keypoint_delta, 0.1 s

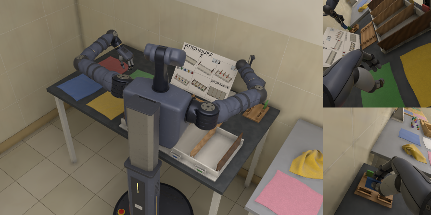R 624 1191 1547, 23 93 29, 80 -1 -60, 1, tips 15 38 124, 23 54 125, 6 53 125, -10 43 56, -22 42 51. L -200 1154 1699, 0 100 0, -88 0 48, 26, tips 15 -27 124, 23 -68 125, 6 -67 125, -10 -40 66, -21 -39 59. Base. Camera 1336, 2 66 75, 100 -2 0

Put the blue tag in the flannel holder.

R498497496504500498497500504t502520492i499491496m499489494r500500500l500500500 L498498496500500501500500501t500500500i500500500m500500500r500500500l500500500 B471500500
